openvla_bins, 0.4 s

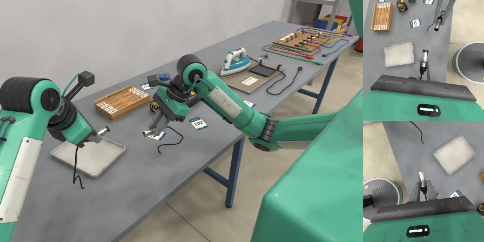R -80 24 737, -51 77 38, -54 -63 55, 18. L -220 35 615, 20 36 91, 67 63 -39, 18. Base. Camera 663, -2 -80 -59

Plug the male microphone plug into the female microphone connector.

180 82 156 135 107 129 1 163 90 181 138 133 126 0 128 128 128
